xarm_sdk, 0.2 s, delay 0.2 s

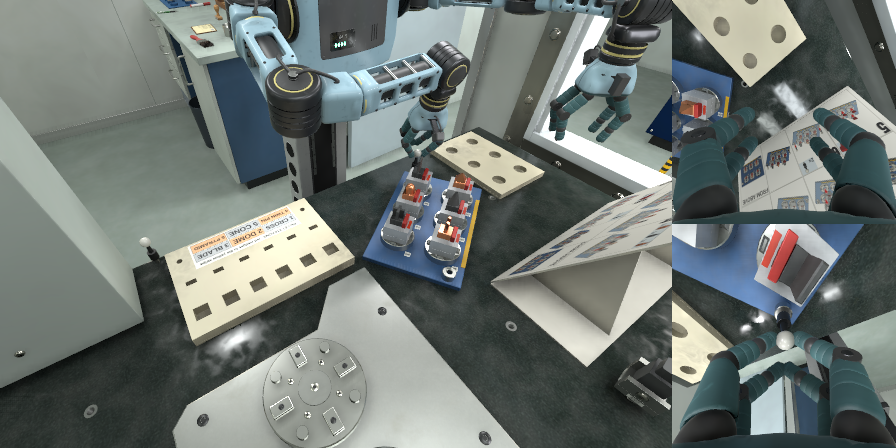R 343 31 94, -24 9 -97, -48 -88 4, 13, tips 18 -13 131, 19 16 131, -19 5 128, -19 -5 128. L 600 202 200, 0 0 -100, 66 75 0, 60, tips 19 38 131, 19 -38 131, -19 -38 131, -19 38 131. Base. Camera 819 -531 548, -59 39 -71, 57 82 -2
right.set_servo_cartesian([342.8, 31.3, 94.2, 177.9, 14.6, -29.4])
right.set_gripper_position(100)
right.move_thumb(18.5, -13.1, 130.7)
right.move_index(18.6, 16.2, 131.3)
right.move_middle(-18.6, 5.0, 127.8)
right.move_ring(-18.6, -5.2, 127.6)
left.set_servo_cartesian([600.2, 201.6, 199.9, 179.8, 0.0, 138.8])
left.set_gripper_position(455)
left.move_thumb(18.6, 37.9, 130.5)
left.move_index(18.6, -38.1, 130.8)
left.move_middle(-18.6, -38.3, 130.9)
left.move_ring(-18.6, 38.1, 130.8)
base.move(0.0, 0.0, 0.0)

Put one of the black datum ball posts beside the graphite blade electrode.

right.set_servo_cartesian([343.1, 31.0, 85.9, 177.9, 14.6, -29.4])
right.set_gripper_position(109)
right.move_thumb(18.4, -15.4, 130.8)
right.move_index(18.6, 18.4, 131.4)
right.move_middle(-18.6, 7.2, 127.9)
right.move_ring(-18.6, -7.4, 127.8)
left.set_servo_cartesian([600.1, 201.5, 199.9, 179.8, -0.1, 138.8])
left.set_gripper_position(452)
left.move_thumb(18.6, 38.2, 130.5)
left.move_index(18.6, -38.2, 130.8)
left.move_middle(-18.6, -39.3, 130.9)
left.move_ring(-18.6, 38.3, 130.8)
base.move(0.0, 0.1, 0.0)
